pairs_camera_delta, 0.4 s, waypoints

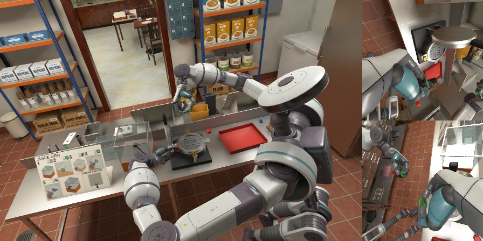R 50 -59 1302, 62 77 -12, -74 63 23, 14, tips 25 33 134, 26 80 135, 9 55 83. L -32 153 1206, 82 -48 32, -3 -59 -81, 10, tips 22 -37 153, 24 -77 154, 9 -56 79. Base. Camera 1191, -11 -79 -61

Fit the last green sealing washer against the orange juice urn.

R: position x=+1 y=+0 z=+0 rotation rx=+0.0 ry=+0.0 rz=+0.1 grip=-14 thumb thumb_x=+0 thumb_y=+2 thumb_z=-1 index index_x=+0 index_y=-4 index_z=-2 middle middle_x=+0 middle_y=+0 middle_z=+0 | L: position x=+1 y=+0 z=+0 grip=-10 thumb thumb_x=+3 thumb_y=-22 thumb_z=-6 index index_x=+4 index_y=+24 index_z=-9 middle middle_x=+0 middle_y=+0 middle_z=+0 | base forward=+61 left=+55 turn_left=+1.2
